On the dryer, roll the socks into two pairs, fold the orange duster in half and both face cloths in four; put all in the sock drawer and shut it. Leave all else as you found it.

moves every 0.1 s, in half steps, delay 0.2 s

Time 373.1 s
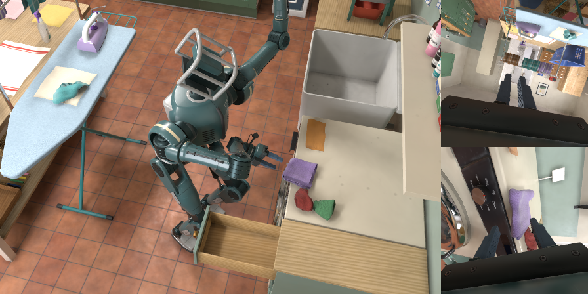C552 R565891533591537479536407492058e516827483 L510765700409532527473506404014e566819660

L482488436493462509500
L487486437493462509500
L492486436493462509500
L497486440493466509500
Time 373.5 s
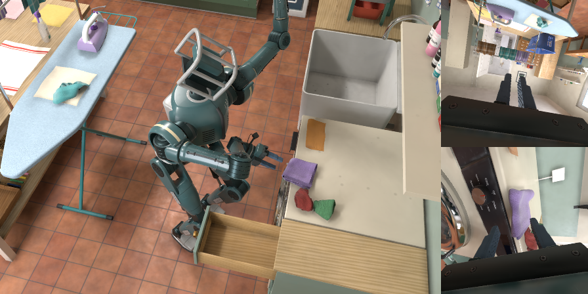C552 R565891533591537479536407492058e516827483 L506763686404526499501500400014e566819660

L502486445495468507500
L503488457495474505500
L502490470496482504500
L502496484
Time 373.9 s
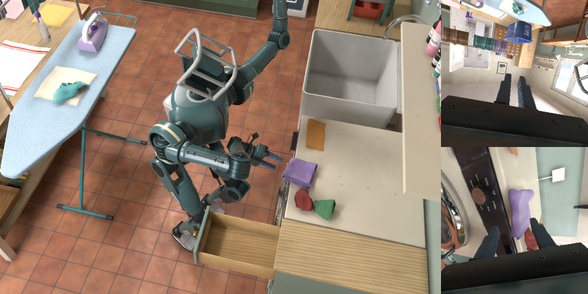C552 R565891533591537479536407492058e516827483 L506760675405521476524496403014e566818660

hold
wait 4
L498500500
hold
hold
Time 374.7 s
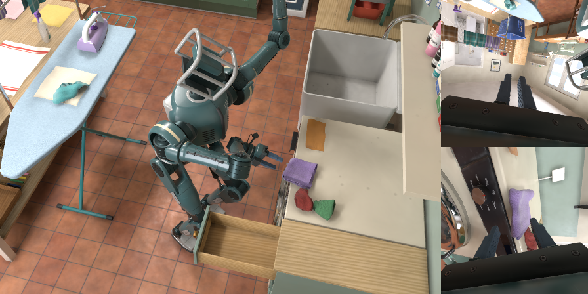C552 R565891533591537479536407492058e516827483 L507760673406520473527496404014e566819660

hold
R500500500500500500486 L499504506504502500526
L498508514512506499500
L499512524520510496500
L500514530525514493500
